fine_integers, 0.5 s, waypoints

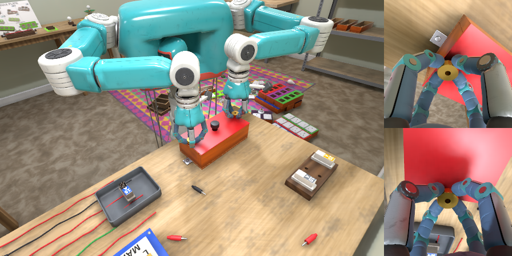R 473 -85 78, 0 0 -100, 98 -19 0, 17, tips 0 -15 122, 15 0 122, 0 15 122, -16 0 122. L 401 93 78, 0 1 -100, 98 21 0, 17, tips 0 15 122, 15 0 122, 0 -16 121, -15 0 122. Base. Camera 914 -197 481, -76 20 -62, 30 95 -6
47321,-8459,7794,-24182,-19984,21,1721,0,-1535,12179,1498,0,12168,0,1526,12163,-1568,0,12157,40099,9303,7769,-19751,-24341,-49,1725,0,1514,12183,1526,0,12165,0,-1551,12127,-1541,0,12159,0,0,0

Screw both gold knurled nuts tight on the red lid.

47279,-8443,7955,-31185,-3034,89,273,0,1507,9782,-2475,0,8436,0,-2483,8466,2427,0,8470,40059,9311,7822,-29960,-9129,61,276,0,-1538,9774,-2474,0,8466,0,2318,8493,2437,0,8433,-22,0,4
